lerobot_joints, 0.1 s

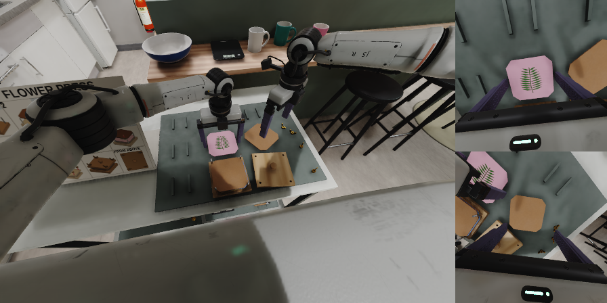R joints 97 47 -106 95 -86 79 13, 493 -258 103, 0 0 -100, 55 -83 0, 128. L joints 81 -5 -98 57 -94 79 63, 504 -57 27, 0 0 -100, 0 -100 0, 128. Torso joints 371. Base. Head -10 57. Camera 138 -13 526, 53 -10 -84, -18 -98 0
{"right_j1.pos": 97.3, "right_j2.pos": 47.3, "right_j3.pos": -106.3, "right_j4.pos": 94.5, "right_j5.pos": -86.0, "right_j6.pos": 78.6, "right_j7.pos": 12.5, "right_grip.pos": 100, "left_j1.pos": 80.7, "left_j2.pos": -4.9, "left_j3.pos": -97.8, "left_j4.pos": 56.9, "left_j5.pos": -93.9, "left_j6.pos": 79.4, "left_j7.pos": 62.9, "left_grip.pos": 100, "t1.pos": 371.3, "forward.pos": 0.0, "left.pos": 0.0, "turn_left.pos": 0.0, "pan.pos": -10.5, "tilt.pos": 57.4}

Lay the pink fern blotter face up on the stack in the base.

{"right_j1.pos": 97.3, "right_j2.pos": 47.3, "right_j3.pos": -106.3, "right_j4.pos": 94.5, "right_j5.pos": -86.0, "right_j6.pos": 78.6, "right_j7.pos": 12.5, "right_grip.pos": 100, "left_j1.pos": 80.7, "left_j2.pos": -4.8, "left_j3.pos": -97.8, "left_j4.pos": 57.0, "left_j5.pos": -94.0, "left_j6.pos": 79.3, "left_j7.pos": 63.1, "left_grip.pos": 90, "t1.pos": 371.3, "forward.pos": -0.1, "left.pos": 0.0, "turn_left.pos": 0.0, "pan.pos": -10.4, "tilt.pos": 57.3}
